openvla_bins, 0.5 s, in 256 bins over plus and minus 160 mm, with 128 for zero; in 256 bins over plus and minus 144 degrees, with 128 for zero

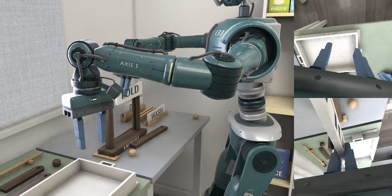R -101 -19 1216, -18 98 -12, 89 11 -45, 8. L -134 102 700, 3 97 25, -73 19 -65, 45. Base. Camera 560, -2 -96 -26

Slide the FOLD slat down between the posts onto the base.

104 128 140 128 128 128 0 128 128 128 128 128 128 105 128 128 128
